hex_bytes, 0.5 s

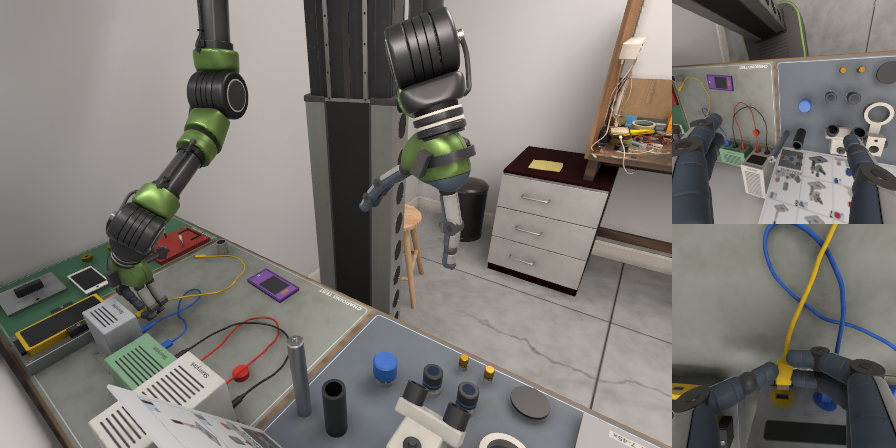R -436 536 621, -1 100 -1, 89 0 -46, 8, tips 0 -14 128, 12 11 130, -12 13 131. L 92 270 477, -24 95 18, 67 30 -68, 126, tips 0 75 145, 12 -74 147, -12 -74 147. Base. Camera 569, -2 48 88, 100 5 0

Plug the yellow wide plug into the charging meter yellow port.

7917F68157C77C5802FFF800800800800800800800800800800800800800800800000800800800800800800800800800800800800
